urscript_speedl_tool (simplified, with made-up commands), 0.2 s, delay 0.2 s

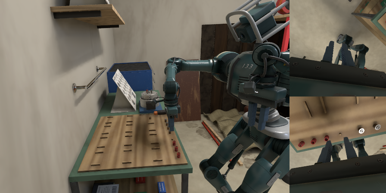R 114 446 864, 1 100 1, -4 -1 100, 32. L 329 270 519, 1 100 0, -45 1 90, 21. Base. Camera 536, -1 30 95, 100 5 0

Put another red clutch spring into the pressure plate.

right: speedl(in_tool([-0.005, -0.042, 0.034, 0.00, 0.00, 0.00]), a=5)
right: rq_move(181)
left: speedl(in_tool([0.000, 0.000, 0.000, 0.00, 0.00, 0.00]), a=5)
left: rq_move(206)
set_base([0.000, 0.000, 0.00])
